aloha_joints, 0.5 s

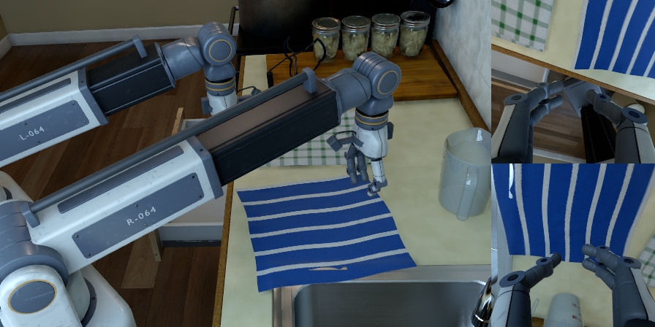R joints 14 99 212 0 -99 -80, 656 -327 1008, 0 0 -100, 42 91 0, 29, tips 0 -26 144, 12 21 145, -12 21 145. L joints -27 103 119 0 -104 89, 518 -66 1039, 0 0 -100, -47 -88 0, 31, tips 0 27 144, 12 -22 145, -12 -22 145. Torso joints 649. Camera -27 -782 1693, 50 61 -61, 73 -67 -7
[-0.467, 1.805, 0.119, 0.000, -1.807, 1.546, 0.25, 0.000, 0.027, 0.144, 0.012, -0.022, 0.145, -0.012, -0.022, 0.145, 0.253, 1.720, 0.212, -0.001, -1.721, -1.390, 0.23, 0.000, -0.026, 0.144, 0.012, 0.021, 0.145, -0.012, 0.021, 0.145, 0.649]

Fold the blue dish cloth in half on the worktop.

[-0.650, 1.721, 0.152, 0.005, -1.718, 1.575, 0.32, 0.000, 0.029, 0.145, 0.012, -0.028, 0.146, -0.012, -0.028, 0.146, 0.267, 1.689, 0.227, 0.000, -1.694, -1.265, 0.32, 0.000, -0.029, 0.146, 0.012, 0.028, 0.147, -0.012, 0.028, 0.147, 0.649]
